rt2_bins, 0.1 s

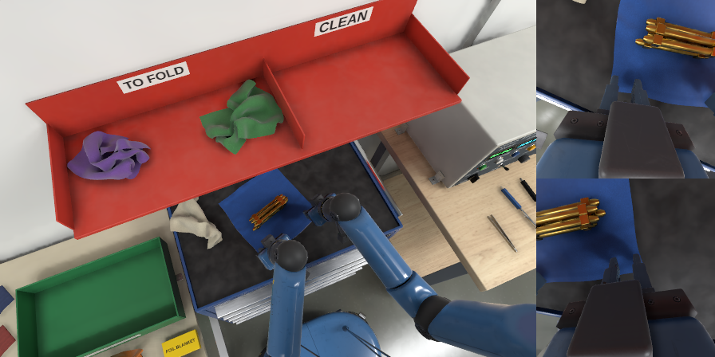R 528 -83 33, 38 13 -92, 33 -95 0, 26. L 468 91 33, 39 14 -91, 32 -95 0, 26. Base. Camera 238 157 991, 42 -14 -90, -37 -93 -2

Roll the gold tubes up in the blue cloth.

0 128 127 125 128 128 128 185 129 128 126 127 128 129 185 128 128 128
